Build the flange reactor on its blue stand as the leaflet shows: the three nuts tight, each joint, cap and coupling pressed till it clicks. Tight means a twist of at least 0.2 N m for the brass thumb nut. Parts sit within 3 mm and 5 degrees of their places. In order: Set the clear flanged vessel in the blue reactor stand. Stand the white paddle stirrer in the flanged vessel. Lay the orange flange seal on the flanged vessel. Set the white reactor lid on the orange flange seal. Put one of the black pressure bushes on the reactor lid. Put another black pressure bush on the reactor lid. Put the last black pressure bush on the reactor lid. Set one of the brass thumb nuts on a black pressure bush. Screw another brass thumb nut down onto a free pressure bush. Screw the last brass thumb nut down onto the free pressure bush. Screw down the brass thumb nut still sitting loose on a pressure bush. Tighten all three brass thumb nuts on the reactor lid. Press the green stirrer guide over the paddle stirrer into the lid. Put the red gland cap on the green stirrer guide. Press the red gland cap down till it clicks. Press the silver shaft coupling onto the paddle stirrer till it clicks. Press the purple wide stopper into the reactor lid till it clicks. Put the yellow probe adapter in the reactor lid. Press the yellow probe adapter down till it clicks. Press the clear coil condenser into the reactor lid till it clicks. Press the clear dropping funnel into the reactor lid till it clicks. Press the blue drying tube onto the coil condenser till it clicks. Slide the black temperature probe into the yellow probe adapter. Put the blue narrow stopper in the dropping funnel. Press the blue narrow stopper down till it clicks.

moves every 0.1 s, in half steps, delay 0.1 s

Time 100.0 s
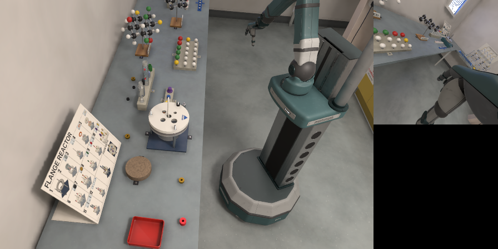C549 R611743646500600500481500598072t515488623i515606624m506544575e630626559

R500500500 B566497449
B567497449
B566496450
B562496453
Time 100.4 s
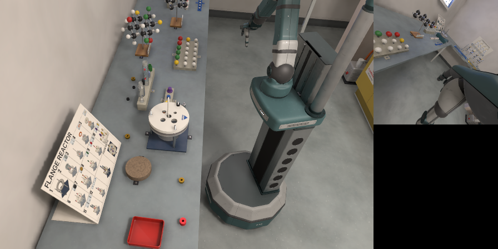C549 R602743644500600500495500600072t515488623i515606624m506544575e609626555

B555497459
B546498468
B535498475
R503500501 B523499484
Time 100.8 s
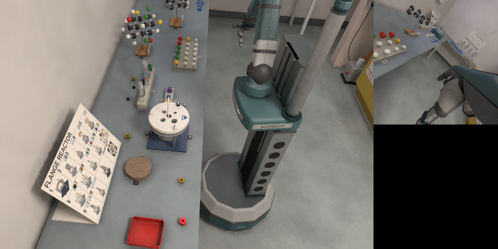C549 R595743643501600500505500600072t515488623i515606624m506544575e594626554

R500500500
hold
hold
hold
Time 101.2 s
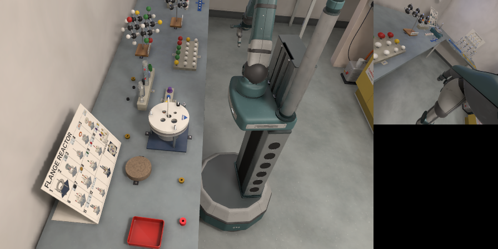C549 R595743643500600500506500600072t515488623i515606624m506544575e592626554

hold
hold
hold
hold
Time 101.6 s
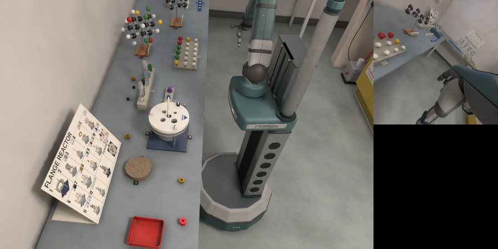C549 R594743643500600500506500600072t515488623i515606624m506544575e592626554

hold
E509502
E533508
E564516
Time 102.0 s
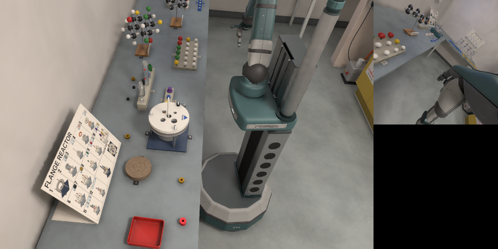C549 R594743643500600500506500600072t515488623i515606624m506544575e592626554

E591523
E600525
E586522
E555514
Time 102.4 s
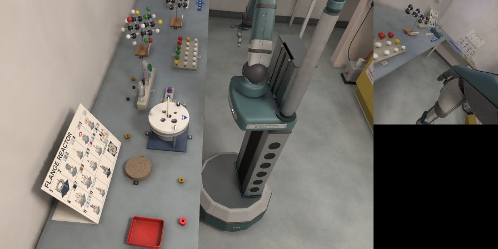C549 R594743643500600500506500600072t515488623i515606624m506544575e592626554

hold
hold
hold
hold
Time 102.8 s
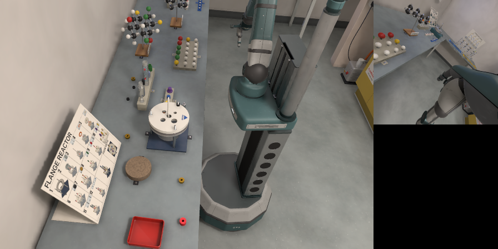C549 R594743643500600500506500600072t515488623i515606624m506544575e592626554

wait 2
R480496489498496500500t500512502i500493502
R457492475496490499500t500517502i500488502
R433488463494486501500t500515501i500487501
R418486454492482501500t500511500i500488500
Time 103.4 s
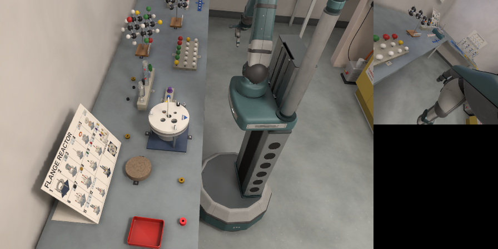C549 R589742640501600499502501600055t515500625i515596626m506544575e589624550

R409484451490480500500t500510500i500489500
R405484448490478500500t500513500i500488500
R403484450490476500500t500512500i500488500
R401484450490476498500t500510500i500489500
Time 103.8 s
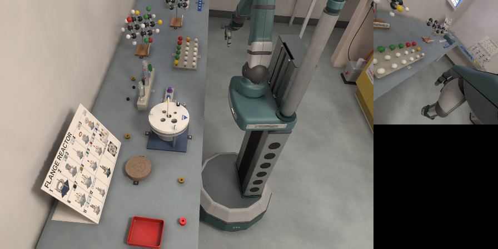C549 R571739629502600492487508599034t515514625i515582626m506544575e584621543

R401484450490476498500t500509500i500488500
R401484448490476498500t500509500i500488500
R399484449492474499500t500510500i500489500
R399484449492474499500t500504500i500494500
